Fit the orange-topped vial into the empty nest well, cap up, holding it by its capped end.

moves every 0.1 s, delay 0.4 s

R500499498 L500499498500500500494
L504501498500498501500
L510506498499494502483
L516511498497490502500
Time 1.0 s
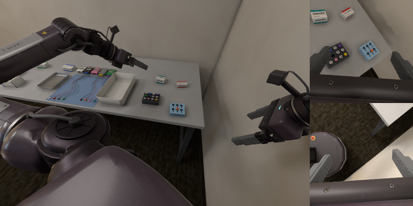C546 R567581302476592531573496569110e571487206 L484576386571562533560470426110e394540297

R500500499 L522515497496486503482
L525518496495483505500
L527520495495483505488
L526520495495483504500
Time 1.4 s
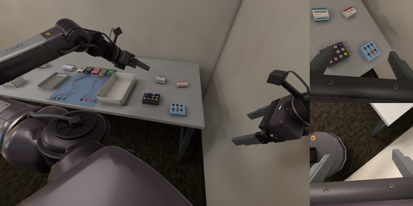C546 R567581302476592531573496569110e571487206 L487578386568564536565471430094e395540298

L525520495495483505489
L525520495495483505500
L526521495495482505488
L520517495496486504500
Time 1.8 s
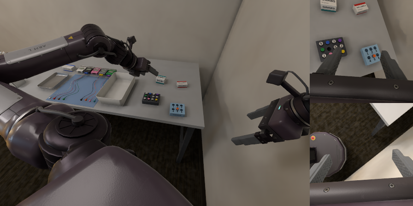C546 R567581302476592531573496569110e571487206 L498587385553571546582471451070e398540308

L511509496498492502500
L505504497499495501500
L504503497499496501500
L505504497499496501500
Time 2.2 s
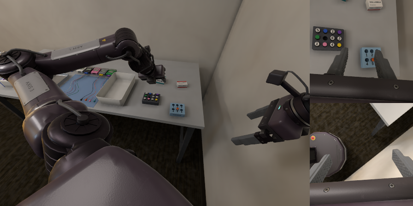C546 R566581302476592531573496569110e570487206 L509597383535578552594474476047e411546329

L506505498499496501500
L507505498498496501500
Re501501502 L506505496498496501500e515502510
Re501501502 L505504497499496502489e513495509
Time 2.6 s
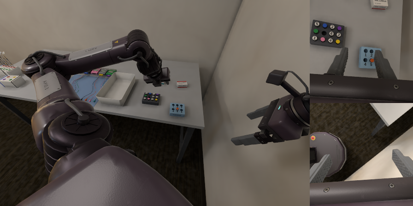C546 R566581302476592531573496569110e570487206 L512599382529580553596476484047e419551336

L507503497499496501500e516492510
Re501500503 L508505497499495502500e517487510
L506506498499495502500e517485508
L506505498499494502500e517486508
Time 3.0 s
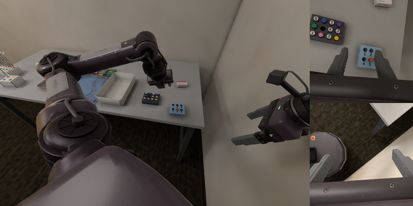C546 R566581302476592531573496569110e570487205 L514602381525582552597477490047e424554340

L506506497498494502500e518487508
L506507497498495502500e517488507
L508507497499494501494e520487507
L514514495497490503500e537482511
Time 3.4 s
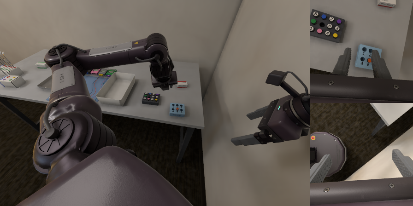C546 R566582302476592531573496569110e570487206 L518604381519583552598479498036e431549344

L520520494495485504500e555478512
L523524494495483505500e562477508
L522525495495483505500e563482503
L519526495495483505500e562487498
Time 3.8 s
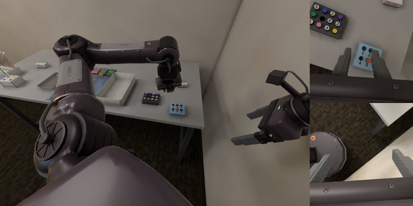C546 R566581302476592531573496569110e570487205 L521608380512585552598482508036e439543347

L516527496495483504500e557495495
L511525498496485503500e545505495
L507522500496488503500
L502516500497492502500
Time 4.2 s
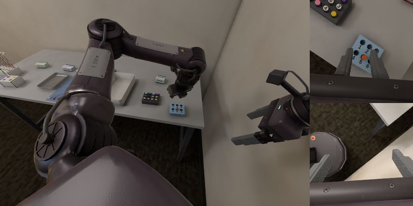C546 R566581302476592531573496569110e570487205 L531621378489589544592492538030e471532349

L499509500499495501500
L498503500
L499500499
L500499498500500500500
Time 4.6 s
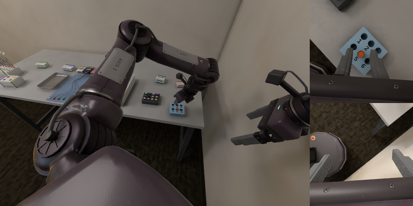C546 R566581302476592531573496569110e570487205 L535631378478591536584499554030e484534347

hold
L500500499
L500506499
L500513498
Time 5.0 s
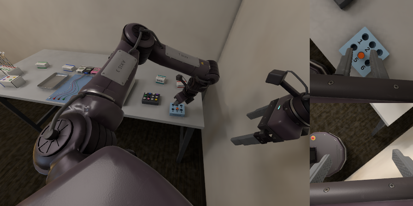C546 R566581302476592531573496569110e570487205 L535632379476591535582500557030e486536347

L500517498
L501518498
L501515499
R500499498 L500511498
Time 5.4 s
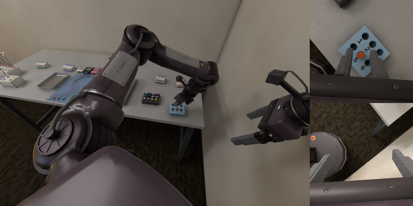C546 R566581302476592531573496569110e570487205 L535635379476591535582500557030e487537347

L500506498
L499502499
L500500499
hold
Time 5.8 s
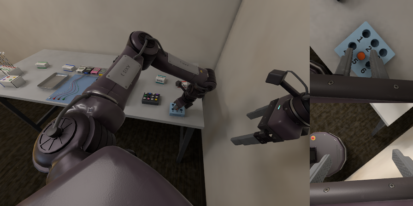C546 R566581302476592531573496569110e570487205 L535642379476591535582500557030e489541347

hold
L499499499500500500470
hold
hold
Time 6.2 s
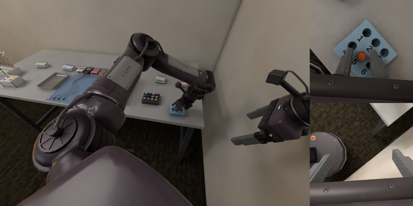C546 R566581302476592531573496569110e570487205 L535644379476591535582500557030e489543347

L500498498
hold
hold
hold
hold
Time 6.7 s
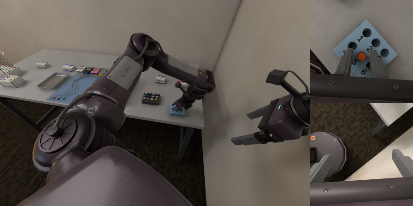C546 R566581302476592531573496569110e570487205 L535644379476591535582500557027e489543347

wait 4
L499498498
hold
hold
hold
L500495498
L500491498
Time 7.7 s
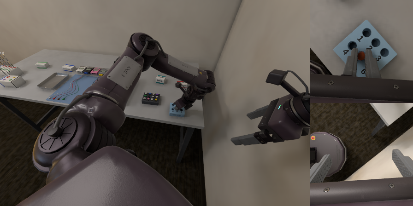C546 R566581302476592531573496569110e570487205 L535644378476591535582500557012e489542347

L500488498
L499485498
L499481499e501490498
L498479500
L491480505
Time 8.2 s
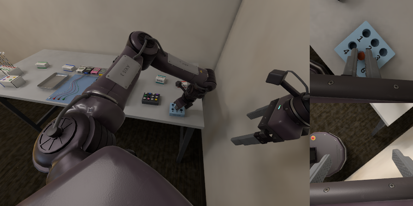C546 R566581302476592531573496569110e570487205 L535641378476591535582500557012e488541348

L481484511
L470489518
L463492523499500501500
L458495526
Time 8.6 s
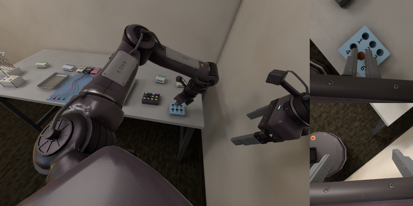C546 R566581302475592531573496569110e570487205 L534633379476591535582500557012e487537347

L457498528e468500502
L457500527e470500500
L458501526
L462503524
